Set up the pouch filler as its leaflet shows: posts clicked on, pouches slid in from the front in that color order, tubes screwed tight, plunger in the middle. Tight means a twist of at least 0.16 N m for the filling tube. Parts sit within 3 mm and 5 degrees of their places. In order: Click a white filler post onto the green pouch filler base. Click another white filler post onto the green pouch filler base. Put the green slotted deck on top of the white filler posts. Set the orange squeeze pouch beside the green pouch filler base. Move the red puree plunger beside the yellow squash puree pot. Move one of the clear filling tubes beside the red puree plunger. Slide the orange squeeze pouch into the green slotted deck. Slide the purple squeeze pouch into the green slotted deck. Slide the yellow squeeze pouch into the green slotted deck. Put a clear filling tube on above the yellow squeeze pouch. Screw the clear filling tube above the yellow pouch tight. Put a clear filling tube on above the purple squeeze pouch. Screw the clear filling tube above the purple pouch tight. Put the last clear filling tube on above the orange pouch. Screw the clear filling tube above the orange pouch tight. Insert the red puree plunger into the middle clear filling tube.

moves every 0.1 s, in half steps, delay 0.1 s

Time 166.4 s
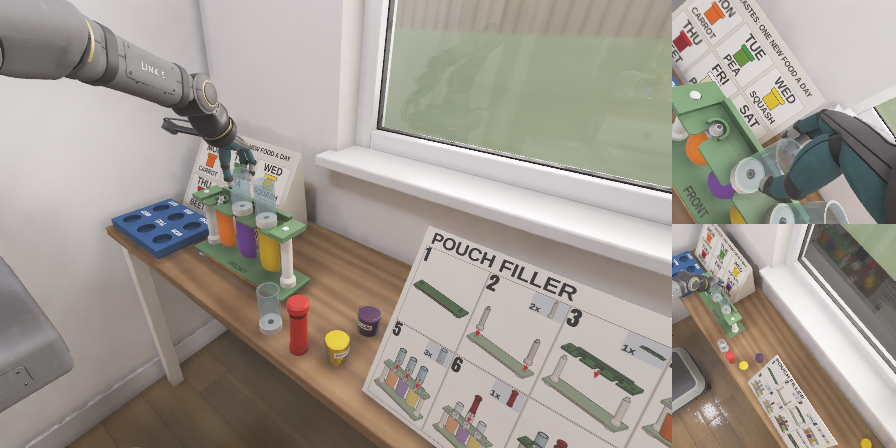C530 R448568421499600498555502583037t511513604i517562605m504564605e409492331

R506498501502630496500e444490579
R506498501502630496500
R504498499500630497500
R504498499500632497500
R503500498498632497500
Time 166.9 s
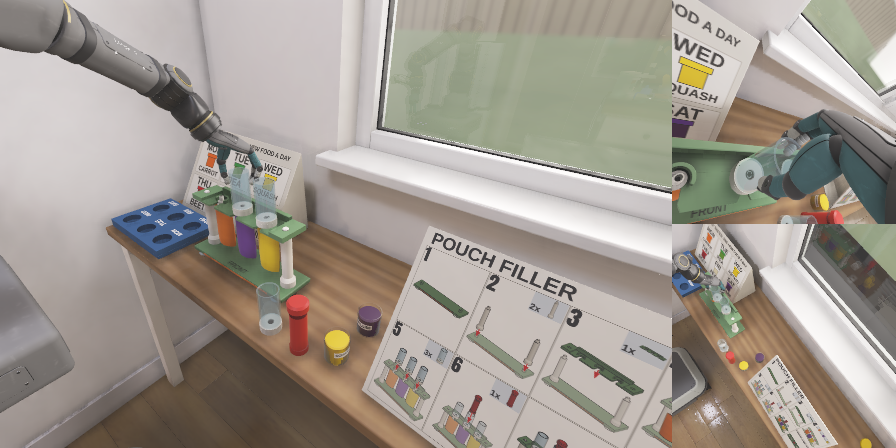C530 R449568421499600501600501506037t513513605i518562605m504563605e402494348

R502500499498630497500e518582597
R502500499497630500500
R500500497497608500500t506518497
R499500496497568500500
Rt511518497
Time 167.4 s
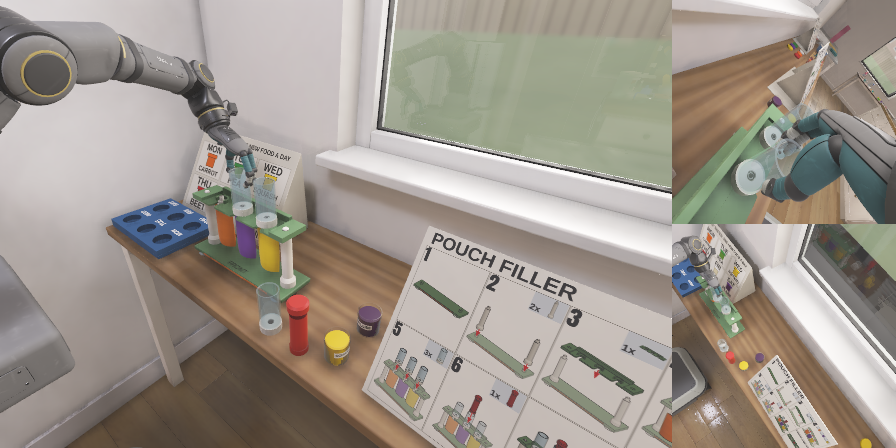C530 R449568421500600500569500428037t506513604i518561605m504564605e405510365

Rt515518497
hold
R500500497500504500500
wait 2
Rt512514499i498493499m499494499
Rt504505500i499498500m500498500
Rt500499500i500501500m500501500
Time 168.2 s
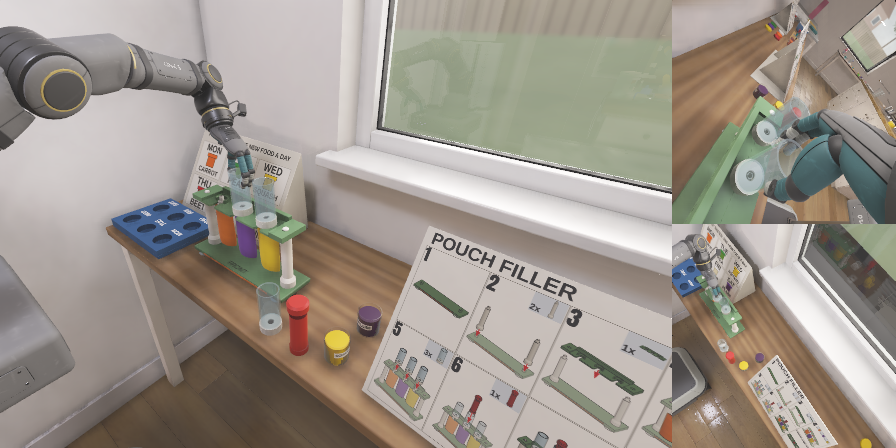C530 R449568421501600500564499423037t505513604i519561605m504564605e405511366

Rt500499500i500501500m500502500
Rt501499500i500502500m500502500
Rt501498500i500502500m500503500
Rt502495500i500507500m500506500
Rt505491500i499510500m500509500
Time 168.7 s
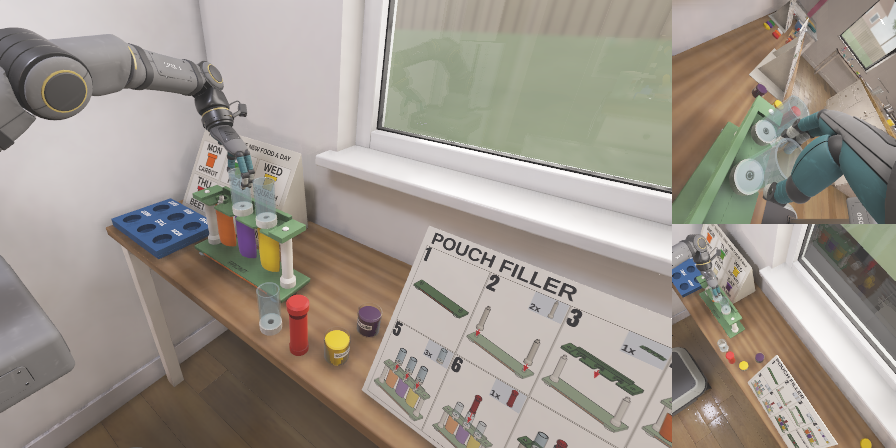C530 R449568420500600500563500422045t505509604i519566606m504568605e405511366

R500498500t506494501i499509500m500507500
hold
Rt503500500m499501500
Rt502501500
hold
Rt501500500
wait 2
